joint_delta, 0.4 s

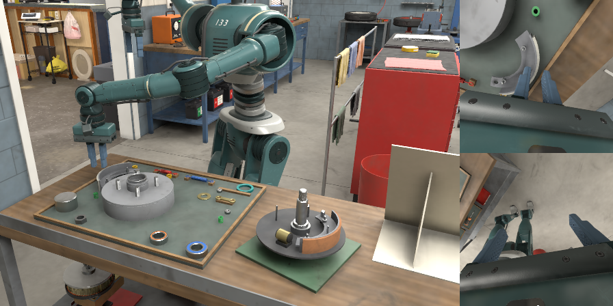R joints -4 123 21 131 -55 80 -135, 302 -287 1188, 0 0 -100, 0 -100 0, 110. L joints 78 16 -92 61 -98 80 99, 566 94 936, 0 1 -100, 79 -61 0, 20. Torso joints 488. Base. Camera 810 1270 1444, -47 -79 -39, -86 51 0

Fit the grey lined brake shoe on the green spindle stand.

R499500500499500500500500 L489497497491497488493500
